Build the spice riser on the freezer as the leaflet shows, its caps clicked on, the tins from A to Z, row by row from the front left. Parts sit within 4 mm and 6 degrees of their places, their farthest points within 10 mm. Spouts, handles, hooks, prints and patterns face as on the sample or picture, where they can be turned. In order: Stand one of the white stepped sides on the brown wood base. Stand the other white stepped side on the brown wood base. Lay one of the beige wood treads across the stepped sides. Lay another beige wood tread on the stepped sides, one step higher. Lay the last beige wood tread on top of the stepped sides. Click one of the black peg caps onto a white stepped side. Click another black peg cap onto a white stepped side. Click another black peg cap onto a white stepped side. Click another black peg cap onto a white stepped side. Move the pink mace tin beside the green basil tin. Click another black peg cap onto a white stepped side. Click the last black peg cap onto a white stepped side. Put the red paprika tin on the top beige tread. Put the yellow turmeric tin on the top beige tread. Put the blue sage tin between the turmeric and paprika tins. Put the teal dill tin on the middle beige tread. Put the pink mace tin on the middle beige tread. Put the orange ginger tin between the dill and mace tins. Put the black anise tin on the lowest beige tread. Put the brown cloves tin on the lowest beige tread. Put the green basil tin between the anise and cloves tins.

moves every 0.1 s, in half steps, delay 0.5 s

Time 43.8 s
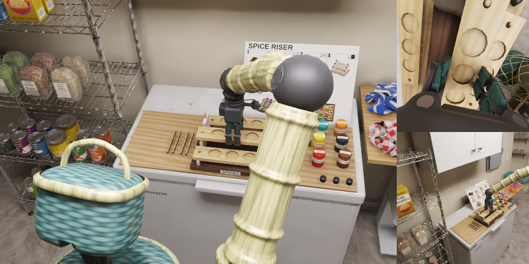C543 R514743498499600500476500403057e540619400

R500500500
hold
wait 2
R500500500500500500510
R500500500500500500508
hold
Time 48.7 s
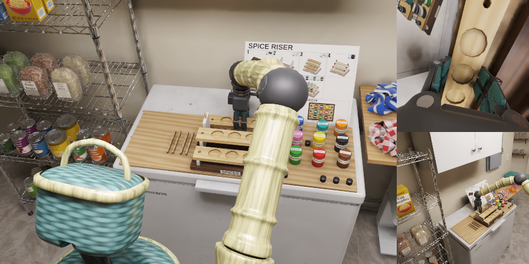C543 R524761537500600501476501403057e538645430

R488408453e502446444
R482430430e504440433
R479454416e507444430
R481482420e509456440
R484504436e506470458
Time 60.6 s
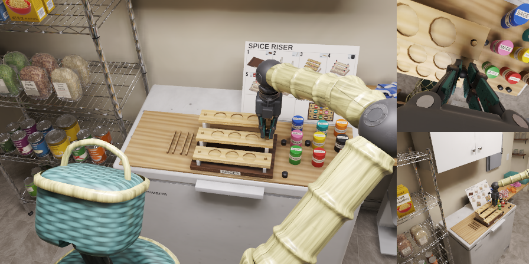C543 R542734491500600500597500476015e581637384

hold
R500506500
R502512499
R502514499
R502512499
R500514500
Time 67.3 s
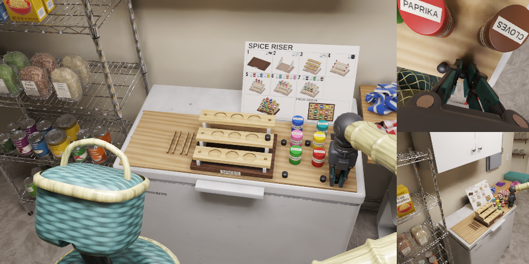C543 R595761457500600500597500476015e613666344

R405448531e463448545
R401454532e459450548
R399462533e458452550
R399468533e457456553
R395474534e454456556
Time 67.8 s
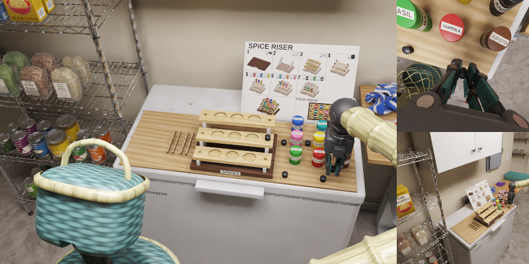C543 R586746460500600500597500476015e607655347

R395482532e451460559
R400496530e453468559
R416510527e460480556
R447532518e477496544
R475548508e492508532
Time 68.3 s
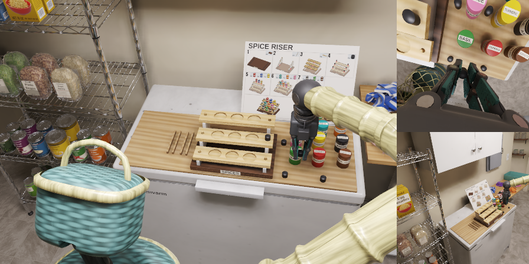C543 R560735469501600499597499476015e595642362

R494544502
R500528500
R500510500
hold
R500500500
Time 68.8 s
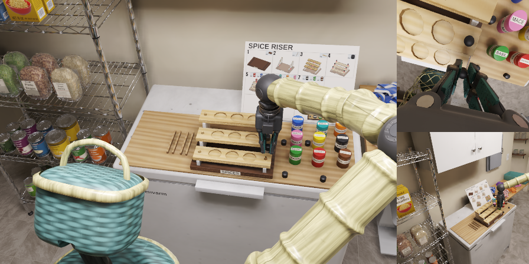C543 R539738475501600499597499476015e586637375

hold
hold
hold
R499504498
R499508498
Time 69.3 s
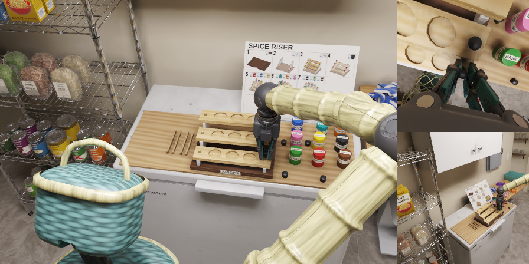C543 R538743476500600500597500476015e586638376

R499510498
R500510500498500501500
R498510501
R498510501
R499512498
R499514498
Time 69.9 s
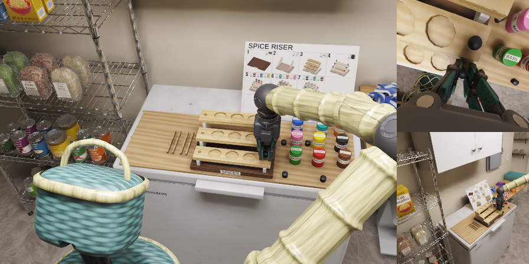C543 R539745475500600500597500476015e586638377

R500518500e505508507
R500524500e503510509
R500530500e504510511
R500536500e502512512
Re502512512
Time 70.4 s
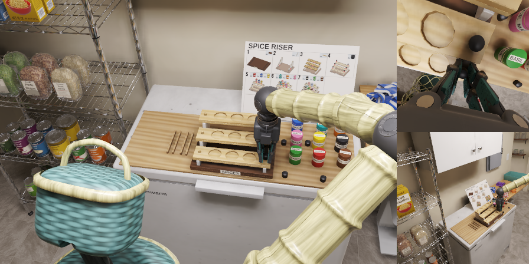C543 R539748475500600499597500476015e586639378

R502536499498500501500
hold
hold
R502520499
R502508499
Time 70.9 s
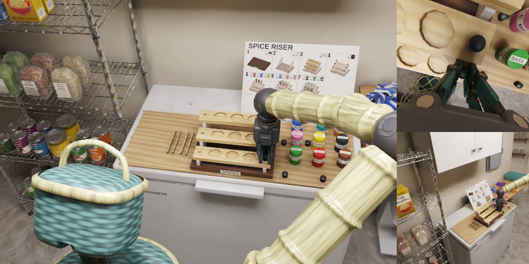C543 R538748476500600500597500476015e586639379

R502504499
R500502500500500500511
hold
hold
hold
R500498500
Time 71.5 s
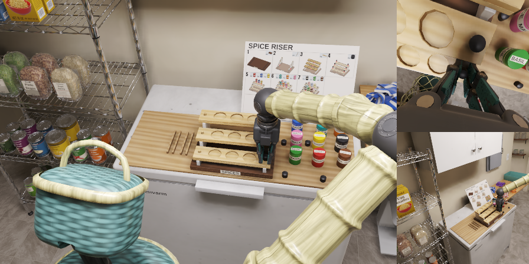C543 R538748476500600499597500476015e586639378

R500484500
R500466500e502494487
R497448499e502490480
R501444497500500500505e500488477
R521460488e510496469
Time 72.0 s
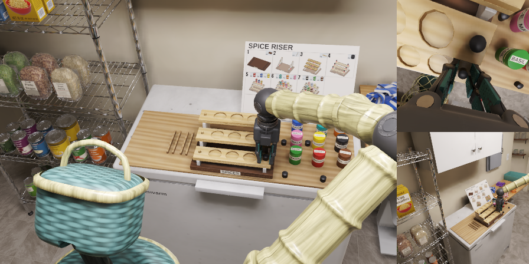C543 R538748476500600500597500476026e586639378

R543486477e527510461
R561524468e539526459
R566554464e543538464
R548568473e534536482
R526564485e520526502
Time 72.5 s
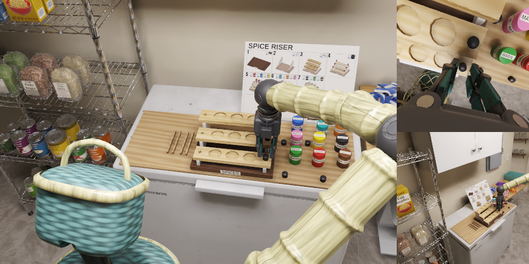C543 R539737475500600500597500476031e587637372

R511550494e508514510
R501530497e501508510
R499514498
hold
hold
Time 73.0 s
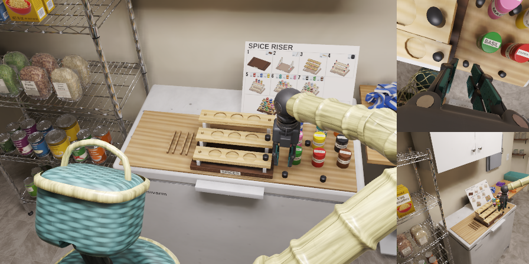C543 R553748468499600500597501476031e597645365

hold
hold
R498512501
R496526501
R496534501
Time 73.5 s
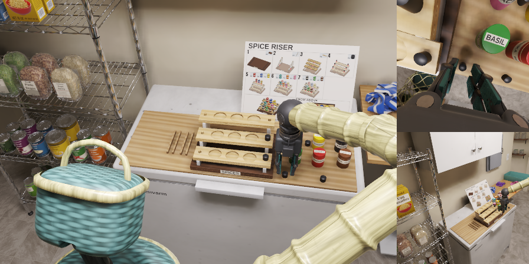C543 R554754467500600499597500476031e597646366

R498532501500498500500
R500524500e504510511
R500514500e505508507
Re503504501
hold
R497500499500500500477
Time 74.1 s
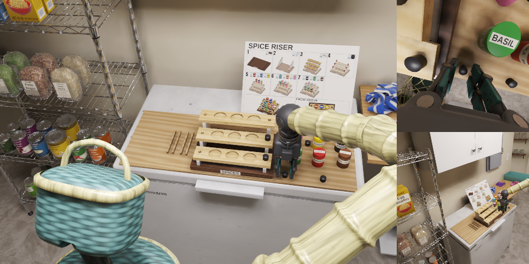C543 R554760467500600499597500476031e597647369

hold
hold
R500498500
R500496500
R498482501
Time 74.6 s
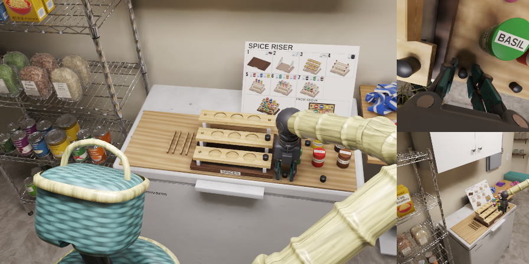C543 R554762467500600499597500476031e597648370

R498462501
R497432499e495484474
R494410500e494478470
R473406507e480468486
R446414516e465460508
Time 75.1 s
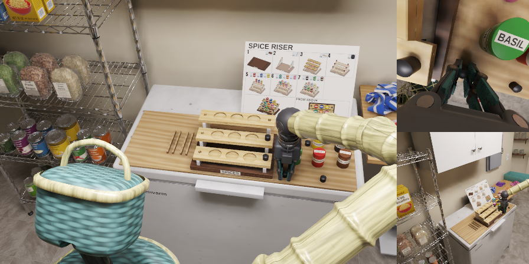C543 R554760467500600499597500477015e597648370

R422434525e453458529
R406450528e445458544
R400468530e442462554
R395478532e440466559
R395488532e439472561
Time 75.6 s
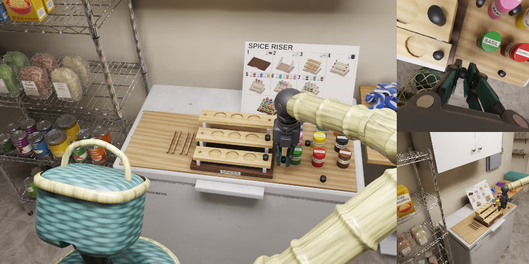C543 R546738470500600500597500477015e593640365

R395492532e436476560
R393498533e435480563
R393504533e431484564
R395510532e429488565
R397514532e429494563
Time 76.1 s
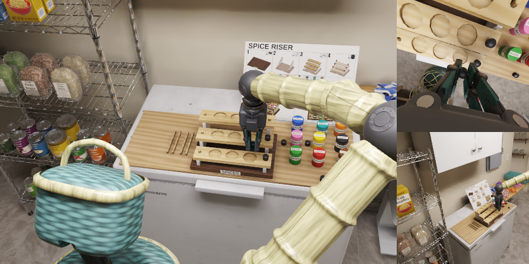C543 R519730478500600499597499476015e576630380

R406522528e436500558
R422530525e444506553
R452538514e466510541
R481544507e485512529
R496538501e496512518
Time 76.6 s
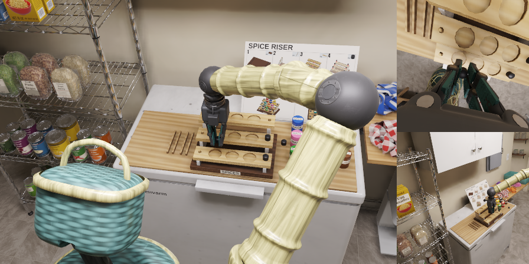C543 R491733487500600499597499477015e557625397

R500528500e499508511
R500512500e500504506
R500504500e499502503
Re498502501
hold
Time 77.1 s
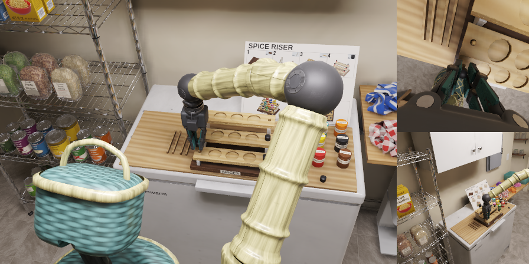C543 R482742490500600499597500476015e548628407

hold
hold
R502506499
R504512499
R502514499
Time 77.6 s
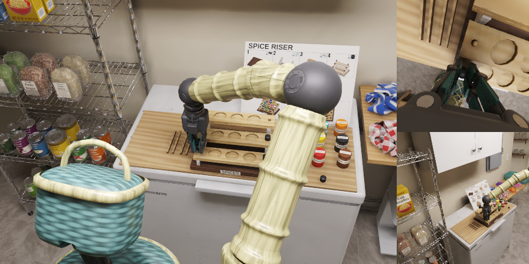C543 R482743490500600500597500477015e548628407

R499514498
R497514499
R500518500499500498500
R500520500e499508511
R500522500
R502528499
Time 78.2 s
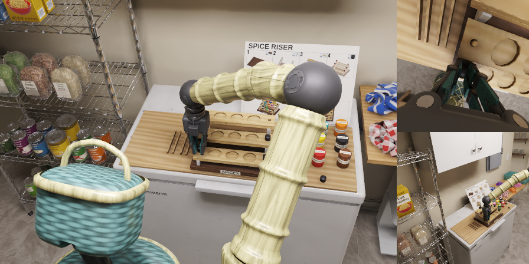C543 R482746489500600500597500477015e548629408

R502534499
hold
hold
R502520499
R502508499
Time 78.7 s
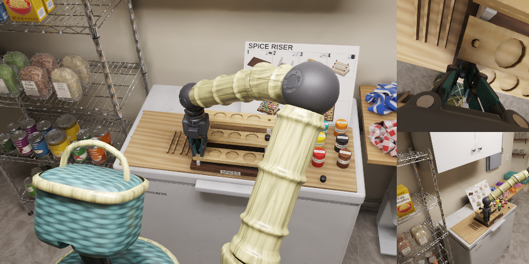C543 R482748490500600500597500477015e547629410

R500504500
R500502500500500500511
hold
hold
hold
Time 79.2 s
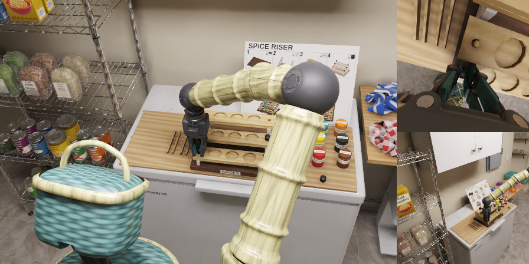C543 R482748490500600500597500477015e547629409

R500496500
R500482500
R499464498e508492487
R499448498e510488480
R506440498500500500506e510486473
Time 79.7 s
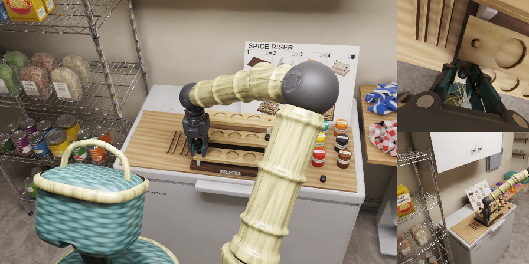C543 R482748490500600500597500477026e547629409

R529448492e524488464
R555462483e543494458
R583478476e561502449
R598488472e570508444
R604494470e573512441
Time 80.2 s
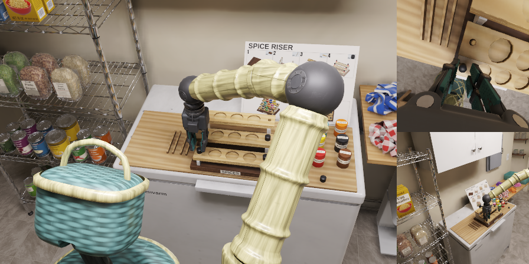C543 R483736489500600500597500477033e549626405

R603500468e571516442
R604504470e566520441
R604508470e565524442
R604508470e563526442
R603510469e560528441
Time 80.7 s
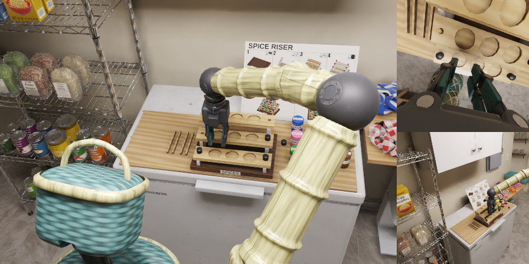C543 R504732483499600500597500476032e565627390

R603514469e558532442
R604518470499502498500e554536443
R604518470e551536444
R604520470e551538444
R602524471e547542448
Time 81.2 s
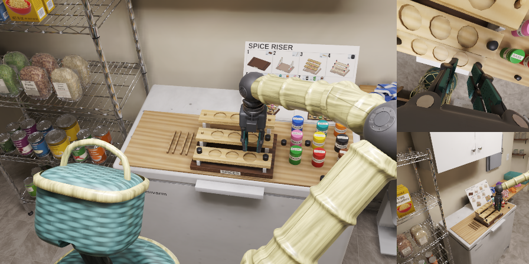C543 R536734474499600500597501476032e584634374

R600528472e544544451
R598534472e541546452
R595538474e538544457
R577542478e531540468
R557544482e523532480
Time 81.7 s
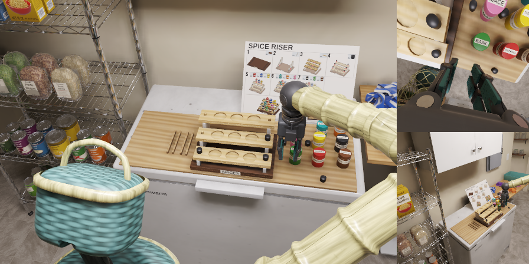C543 R561739466499600500597501476032e599645358

R533536491e512520492
R514522497e504510501
R502510499
hold
hold
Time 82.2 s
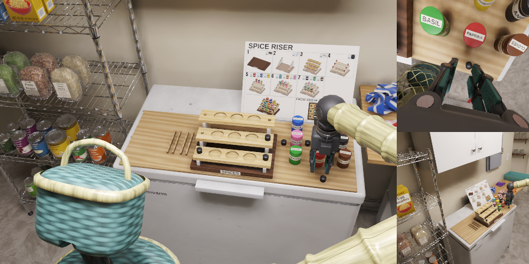C543 R583750460499600500597501476032e608657348

R498512501
R498528501
R498536501
R498536501e506512511
R498526501e506512506
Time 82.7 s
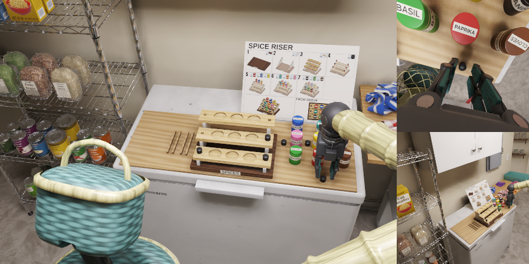C543 R585754459500600499597500476032e609659348

R497514499e503508503
R497504499
hold
R500498500500500500476
R500500500
